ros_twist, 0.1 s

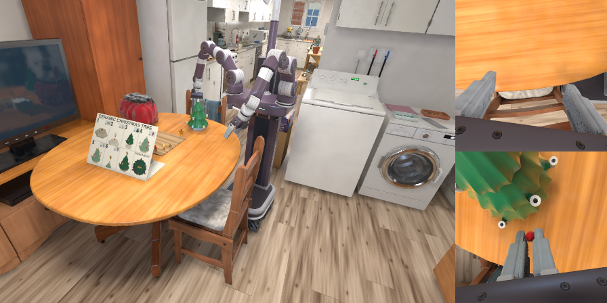R 30 -534 133, 24 13 -96, 43 -90 -1, 12. L 485 32 238, 2 -44 -90, -99 14 -9, 94. Base. Camera 1571 571 822, -77 -40 -50, -49 87 6

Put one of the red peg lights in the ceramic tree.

right_twist: {linear: {x: -0.075, y: 0.131, z: -0.087}, angular: {x: 0.03, y: 0.01, z: 0.19}}
right_gripper: {position: 0.000}
left_twist: {linear: {x: -0.003, y: 0.002, z: 0.001}, angular: {x: 0.00, y: 0.00, z: 0.00}}
left_gripper: {position: 0.094}
cmd_vel: {linear: {x: 0.000, y: 0.000}, angular: {z: 0.00}}
